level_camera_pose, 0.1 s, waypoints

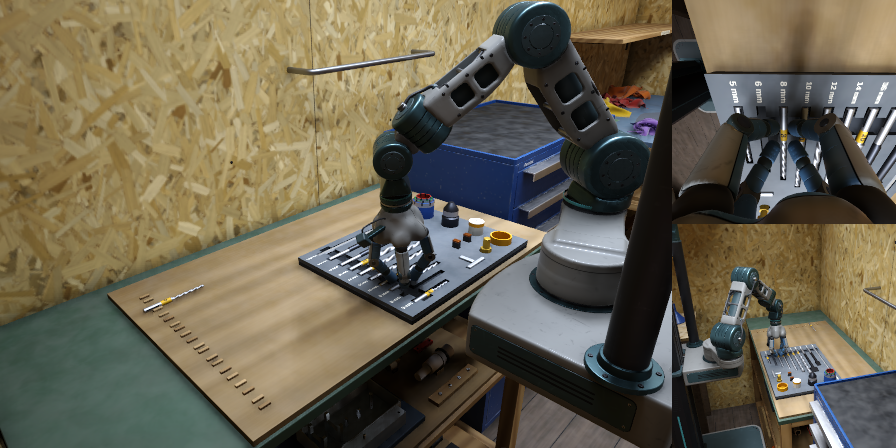R 120 515 869, 11 99 10, 2 -10 99, 23, tips 0 -21 158, 21 0 158, 0 21 158, -21 0 158. Base. Camera 567, -1 42 91, 100 3 0
R530629467511599510502490599023t500500500i500500500m500500500r500500500 B500500500

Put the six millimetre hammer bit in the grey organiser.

R529626467511599510502490599023t500499500
